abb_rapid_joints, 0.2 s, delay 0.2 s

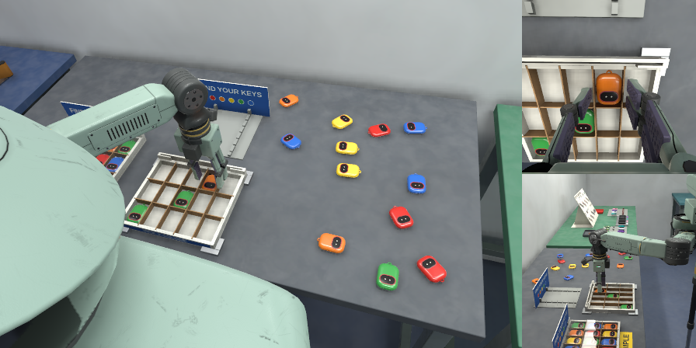R joints -79 100 88 115 80 87 -36, 641 159 44, 0 0 -100, 0 -100 0, 50. Torso joints 617. Base. Camera 117 -201 736, 60 26 -75, 30 -95 -9
MoveAbsJ [-79.0,100.0,88.2,114.8,80.1,87.3,-35.7], vmax, fine, tool0;
g_MoveTo 50.0;
Set_torso [617.3];
Set_base [0.0,0.0,0.0];

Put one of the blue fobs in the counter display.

MoveAbsJ [-71.6,100.7,85.2,108.7,78.2,90.9,-14.0], vmax, fine, tool0;
g_MoveTo 52.2;
Set_base [0.0,0.1,0.0];
